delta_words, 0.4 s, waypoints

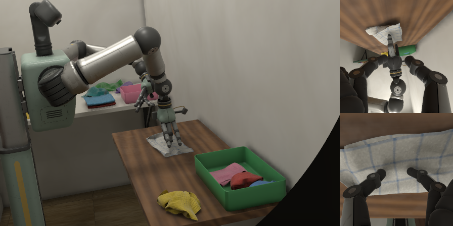R -70 658 1895, 0 100 2, 28 2 -96, 38, tips 0 -29 145, 23 103 129, 0 27 146, -23 103 129. L -110 545 2114, 28 57 -77, 96 -23 18, 30, tips 0 25 145, 23 -102 129, 0 -23 147, -23 -100 132. Base. Camera 686, -3 27 96, 100 9 0

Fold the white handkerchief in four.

R down 4 away 1 tipaway 0t500500500m500500500r500500500 L right 0 tipnear 2 ccw 2 tipleft 3 open 1t500500500i500500500m500500500r500496496 B500500500
